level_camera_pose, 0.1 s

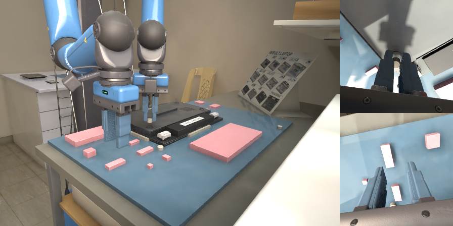R -108 210 465, 0 100 0, -76 0 65, 34. L -47 208 628, 0 100 0, 100 0 8, 14. Base. Camera 277, 2 30 95, 100 -5 0
R473552366500600500424500565034 L488552407500600500600500508014 B500500500

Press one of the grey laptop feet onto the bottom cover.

L488553407500600500600500508000
